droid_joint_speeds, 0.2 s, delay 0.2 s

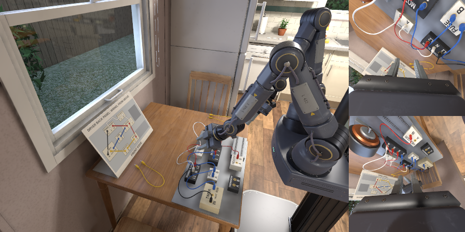R joints -45 20 -10 141 17 -9 -34, 332 16 266, 43 48 -77, -74 67 0, 22. L joints -24 43 -30 121 -24 -21 57, 520 159 174, 62 -16 -77, -34 83 -44, 40. Torso joints 574. Base. Camera 381 903 837, 29 -78 -56, -93 -36 2

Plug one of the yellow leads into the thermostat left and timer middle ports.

[0.00, 0.00, 0.00, 0.00, 0.00, 0.00, 0.00, 0.80, 0.69, 0.08, 0.59, -0.42, 0.08, 0.20, 0.61, 0.64, 0.000, 0.000, 0.000, 0.00]
